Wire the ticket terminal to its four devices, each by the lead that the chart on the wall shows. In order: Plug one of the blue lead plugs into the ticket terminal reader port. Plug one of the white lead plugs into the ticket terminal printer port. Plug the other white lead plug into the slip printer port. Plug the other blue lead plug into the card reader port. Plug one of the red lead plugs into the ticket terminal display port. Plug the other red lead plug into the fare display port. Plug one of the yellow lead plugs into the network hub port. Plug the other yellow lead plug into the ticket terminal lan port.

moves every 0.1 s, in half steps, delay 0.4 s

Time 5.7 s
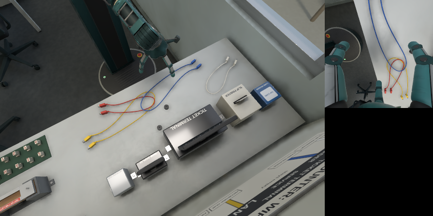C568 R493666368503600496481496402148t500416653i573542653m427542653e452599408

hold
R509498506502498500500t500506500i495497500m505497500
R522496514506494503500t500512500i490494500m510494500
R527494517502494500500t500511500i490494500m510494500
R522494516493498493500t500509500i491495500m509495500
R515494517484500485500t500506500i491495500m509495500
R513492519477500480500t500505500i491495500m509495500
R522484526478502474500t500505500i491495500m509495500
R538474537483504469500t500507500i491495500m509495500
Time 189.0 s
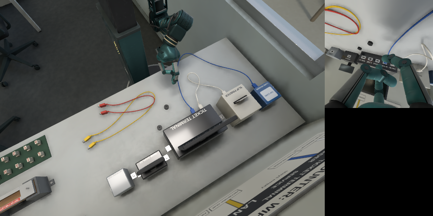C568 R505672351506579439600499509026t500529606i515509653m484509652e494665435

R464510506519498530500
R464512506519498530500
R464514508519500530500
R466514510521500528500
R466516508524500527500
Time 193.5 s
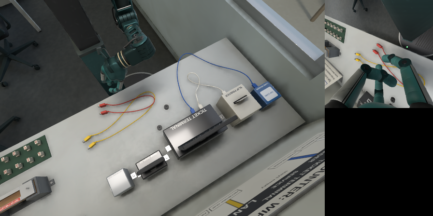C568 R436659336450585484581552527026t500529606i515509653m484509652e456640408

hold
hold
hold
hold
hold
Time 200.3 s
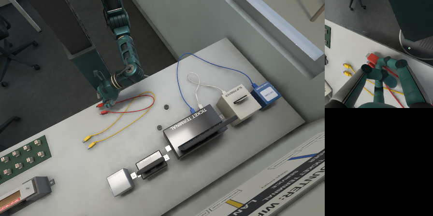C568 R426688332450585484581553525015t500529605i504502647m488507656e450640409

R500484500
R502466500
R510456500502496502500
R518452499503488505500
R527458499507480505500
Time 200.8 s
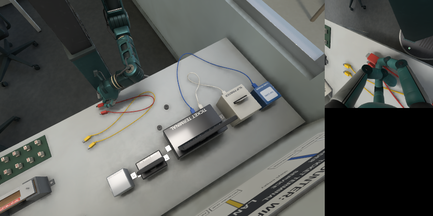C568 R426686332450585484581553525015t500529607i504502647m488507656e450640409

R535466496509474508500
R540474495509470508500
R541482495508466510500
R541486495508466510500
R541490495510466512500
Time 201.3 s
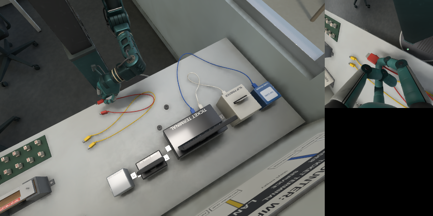C568 R432675332449584481575554538015t500529607i504502647m488507656e450640411

R541492495508466512500
R543494496508466512500
R543496496508466512500
R541498495508466512500
R541500495506466513500
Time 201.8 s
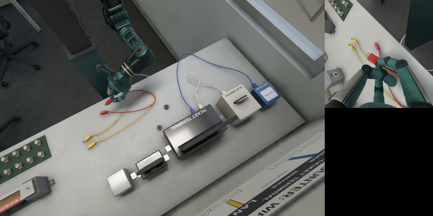C568 R443671330448580471552557564015t500529607i504502647m488507656e448640414

R542502493506466513500
R542502493506466513500
R542504493506466513500
R542504493503466515500
R542506493503466515500
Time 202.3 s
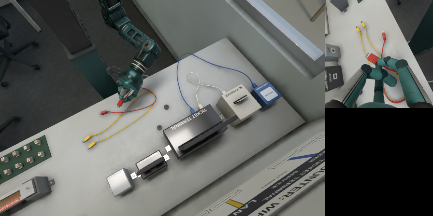C568 R455670328449576460522556580015t500529607i504502647m488507656e445640415

R544506494503466515500
R546508492503466515500
R546510490501466514500
R546510490500466514500
R547512488499466516500
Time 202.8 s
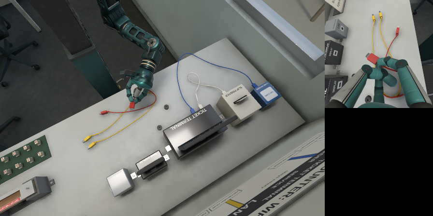C568 R467671326453571447488554583015t500529607i504502647m488507656e444640416

R549514486499466516500
R551518485500468514500
R552522483500472512500
R551526479498478510500
R547526476499484508500
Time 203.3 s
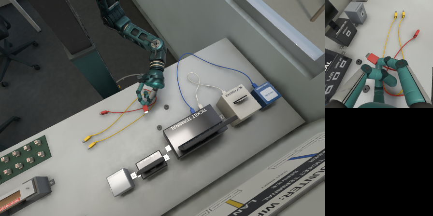C568 R480674322461565434454549574015t500529607i504502647m488507656e444640415

R532524479499490504500
R521520483
R510514490
R505506495
hold
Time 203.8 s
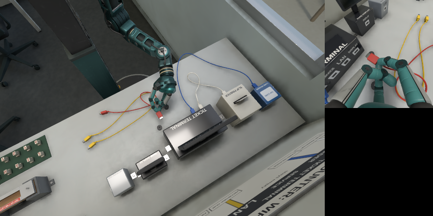C568 R493681317468561427437544564015t500529607i504502647m488507656e449640411

hold
R500500500
hold
hold
hold
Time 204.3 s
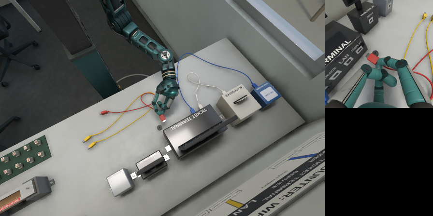C568 R494683315469561427437545564015t500529607i504502647m488507656e451640409

R504506487
R510510475500502498500
R513510474
R512506478502502500500
R509504483
R506502487
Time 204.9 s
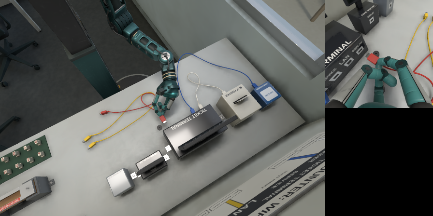C568 R495684312469561427438545564015t500529607i504502647m488507656e454640407

hold
R503498496
hold
hold
hold
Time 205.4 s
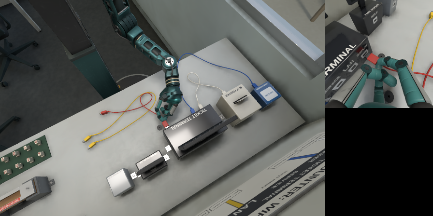C568 R497685308468561428438544565015t500529607i504502647m488507656e457640403

R502500498
R503500496
R505500495
R503500494
R503500494
R505500493
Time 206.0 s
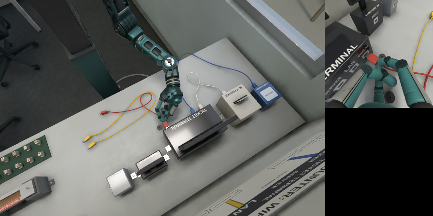C568 R498685308468562428438544565015t500529607i504502647m488507656e458640403

hold
R505498493
hold
hold
hold
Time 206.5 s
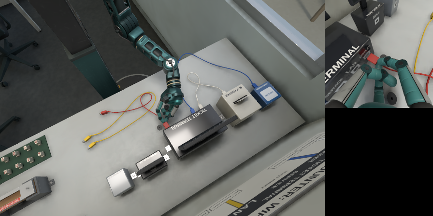C568 R498685307468562428439544565015t500529607i504502647m488507656e459639402

R508498491
R508498489
R510498490t500500499
R510498490
R510498490
Rt500500501
hold
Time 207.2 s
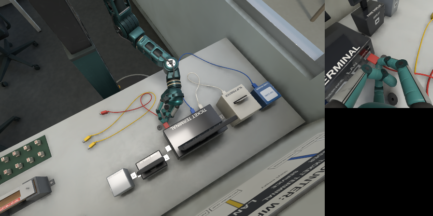C568 R499685306467562428439544566015t500529607i504502647m488507656e460639401

Rt500500498
R510498490
R510498488
R513496484
R513496482
R515496482
R513498486
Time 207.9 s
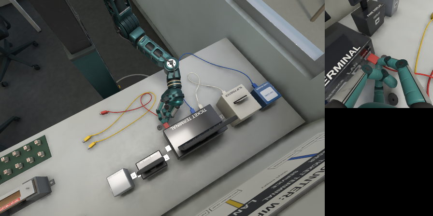C568 R499685306467562429439544566015t500529604i505503647m488507656e460639401

R513498484
hold
hold
hold
hold
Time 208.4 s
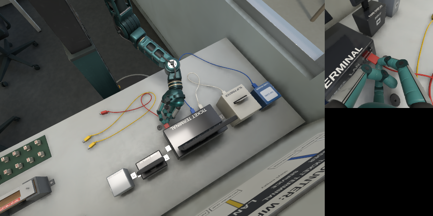C568 R500685305467562429439543566016t500529604i505503647m488507656e461639400

R508498489
R505498495
R500500500
R497500504
R497500504
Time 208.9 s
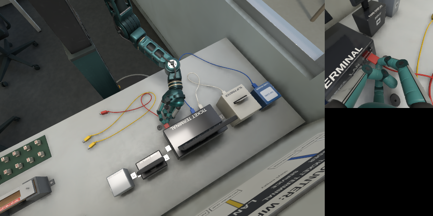C568 R500685305467562429439544566015t500529604i505503647m488507656e461639400

hold
hold
Rt500500503i508504503m497502499
Rt500499500i509505501m492505500
Ri508504500
Rt500500498i509505500m492505499
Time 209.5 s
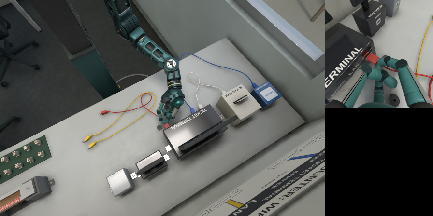C568 R499685305468562428438544565015t500529604i504502647m488507656e460639401

R500500502i506504503m499500497
Ri504502504m503498497
Rt500500501i500500503
Rt500500502i499499502
Rt500500502
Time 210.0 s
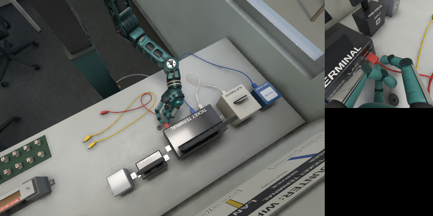C568 R499685306468562428438544565028t500529604i514508648m480511655e460639401

Rt500500502
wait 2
R505488509
R507472518
R504460525500504500500
R499456530500508498500
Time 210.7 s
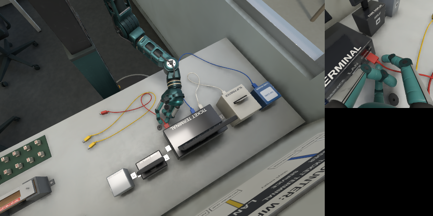C568 R499685306468562428438544565027t500529607i515509652m484509652e460639402

R489460528501514494500
R477466524502522490500
R470474519500530486500
R467480516500534486500
R463482514500534486500
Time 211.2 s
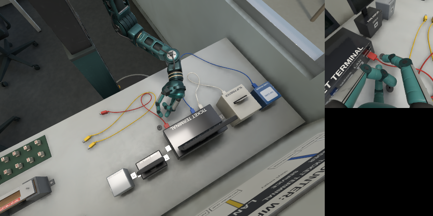C568 R499675312465563430443545569027t500529607i515509652m484509652e457640405

R463486514499534486500
R461488511497534485500
R462490509497534485500
R462492509497534485500
R462494509496534487500
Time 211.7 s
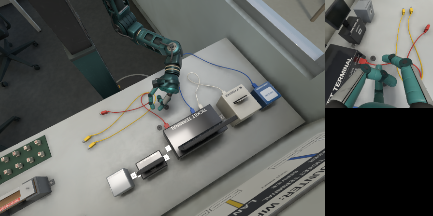C568 R489670317456568442473551581027t500529607i515509652m484509652e457640405

R460494509494536487500
R460496507494534487500
R458498507494534487500
R458500507492534488500
R458500507490534488500
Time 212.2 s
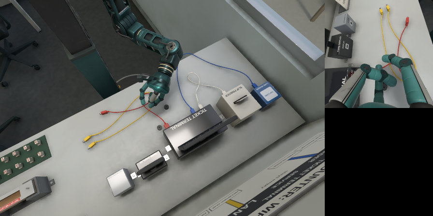C568 R479668320449573454507556582027t500529607i515509652m484509652e458640403

R458502507490534488500
R456502506492534490500
R456504506490534490500
R454506506488534490500
R452510506489534492500
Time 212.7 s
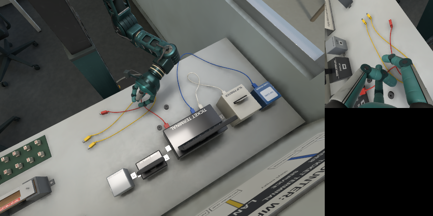C568 R467668323446577465539559570027t500529607i515509652m484509652e458639402

R450512505489534494500
R449514503487534494500
R447520503487532494500
R447526503489528494500
R449532503492522497500
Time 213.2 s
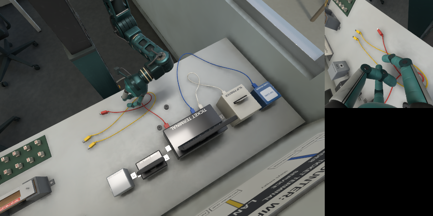C568 R454671324443578475563561548027t500529607i515509652m484509652e458639400

R453536502494514499500
R468534498
R480528498
R490518498500500500500
R496508499
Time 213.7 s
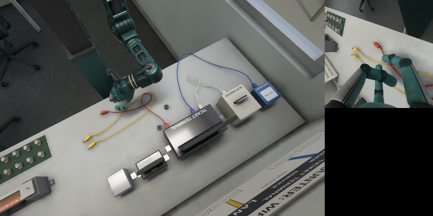C568 R440678325442579481575561526027t500529607i515509652m484509652e456639399

hold
R500500500
hold
hold
R486514498
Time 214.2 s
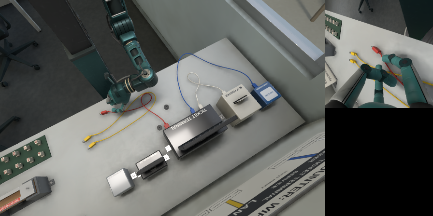C568 R437682325441579481575561525027t500529607i515509652m484509652e455639399

R473528493
R469530492500502500500
R473528493498502500500
R481524495
R488520498
R492516497
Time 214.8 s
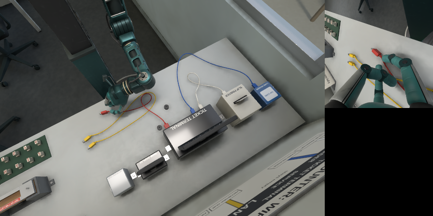C568 R433687324441579481575562525027t500529607i515509652m484509652e455639399

R496512499
hold
hold
Ri491495499m508495500
Ri486492493m514492494
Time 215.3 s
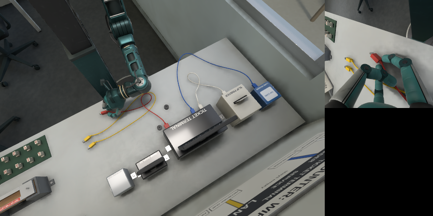C568 R429692323441579481575562524026t500529607i515509652m484509652e454639397

R500502500
Ri491495494
hold
hold
Ri492496495
hold
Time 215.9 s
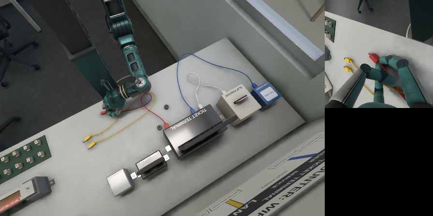C568 R429693323441579481575562524017t500529607i509505650m490506651e454639397

Rt500500497
hold
hold
hold
R500492500
R500484500
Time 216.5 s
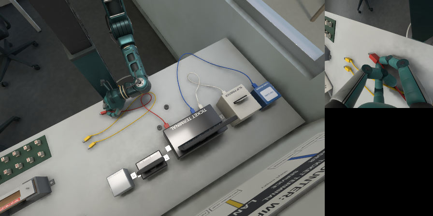C568 R429692323441579481575562524017t500529604i509505650m490506651e454639397

R500478502
R500476502
R500484500
hold
hold
hold
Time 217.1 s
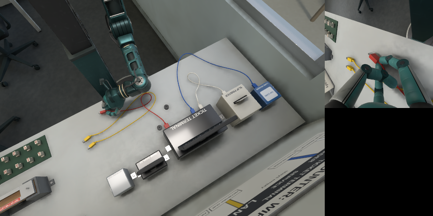C568 R429689323441579481575562524017t500529604i509505650m490506651e454639399

Ri485491489m508495500
hold
Rt500500501m508495500
Rm512493496
Rt500500501m513492494
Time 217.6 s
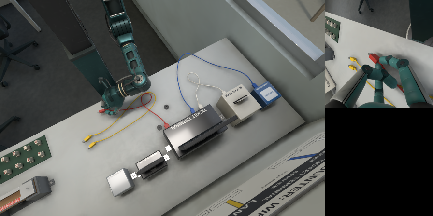C568 R429688323441579481575562524017t500529604i508505650m490506652e454639399

Rt500500502
hold
hold
hold
hold
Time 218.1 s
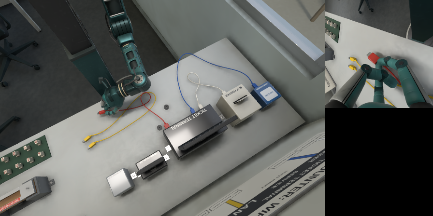C568 R429688323441579481575562524015t500529605i504503647m488507656e454639399

R500486498500498500500
R505474497502496502500
R512476492503488507500
R519482485504480511500
R524482480506472513500
R529480475507468516500
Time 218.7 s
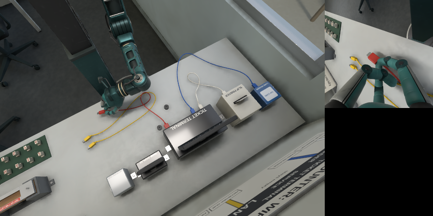C568 R430685322441579480574562525015t500529606i504503647m488507656e454639399

R531478475507468516500
R531478475507466516500
R531478475507466516500
R529478475505468515500
R524482480506472513500
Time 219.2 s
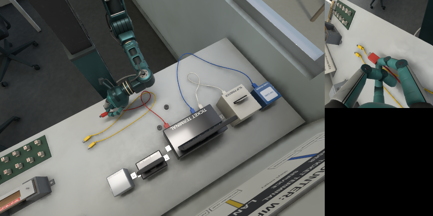C568 R437679316438572470557568546015t500529607i504503647m488507656e454640401

R519486483505478509500
R512492490501488504500
R505496497500496502500
R500500500500498500500
hold
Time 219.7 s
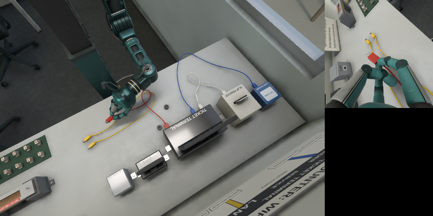C568 R444674310439567457533570563015t500529606i504503647m488507656e453640403

hold
hold
R502500500
R504500503 B499500500
R506498503 B497500500
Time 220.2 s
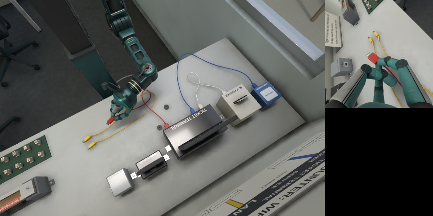C568 R444673309440567456532571563015t500529607i504502647m488507656e453640404

R506500503 B496500500
R506500503 B495500500
R509500506 B495500500
R511500508 B494500500
R513500508 B493500500
R515500509 B491500500
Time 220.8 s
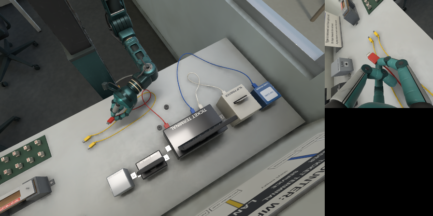C568 R444673310440566456532571563015t500529606i504502647m488507656e452640403

R515500507 B490500500
R517500507 B490500500
R519500509 B489500500
R520500512 B488500500
R522500514 B488500500
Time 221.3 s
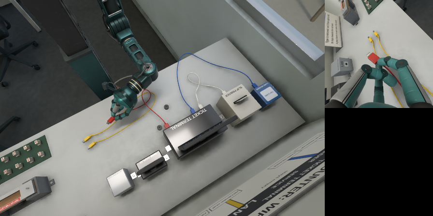C568 R444673310440566456532571563015t500529607i504503647m488507656e449640401

R522500514 B487500500
R522500514 B486500500
R524500512 B486500500
R524500512 B485500500
R526500515 B484500500
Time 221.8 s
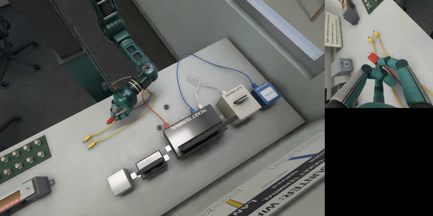C568 R445673310440566456532571563015t500529606i504503647m488507656e444640398

R527500517 B484500500
R528500515 B484500500
R528500515 B484500500
R528500515 B483500500
R529500517 B483500500
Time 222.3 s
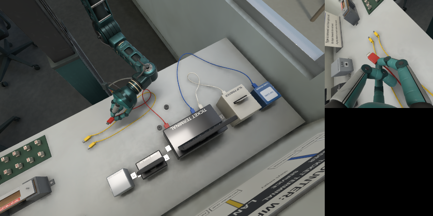C568 R444673310440566456531571563015t500529607i504503647m488507656e439640393

R529500517 B483500500
R529500517 B483500500
R530500515 B482500500
R530500515 B483500500
R529500517 B483500500
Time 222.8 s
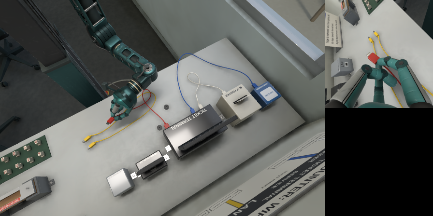C568 R444673310440566456531571563015t500529606i504503647m488507656e434639388

R529500517 B483500500
R527500517 B483500500
R528500515 B484500499
R528500515 B484500499
R528500515 B484500500
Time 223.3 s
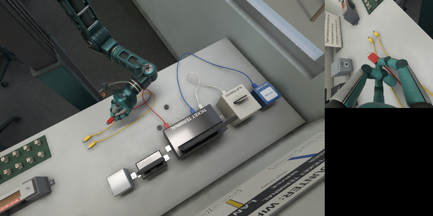C568 R444673310440566456531571563015t500529607i504503647m488507656e430639382

R526500515 B484500500
R526500515 B485500500
R524500514 B486500500
R522500514 B486500500
R522500512 B487500500
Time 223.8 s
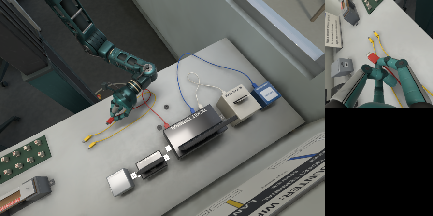C568 R444673309440566456532571563015t500529606i504503647m488507656e427638377

R522500512 B488500500
R520500512 B489500500
R519500509 B489500500
R517498509 B490500500
R515498509 B491500500
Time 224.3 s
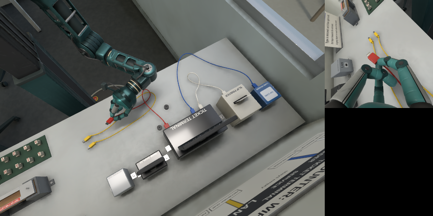C568 R444673309440566456532571563015t500529607i504503647m488507656e425637373

R513500508 B492500500
R513500506 B493500500
R511500506 B494500500
R509500506 B495500500
R507500505 B495500500
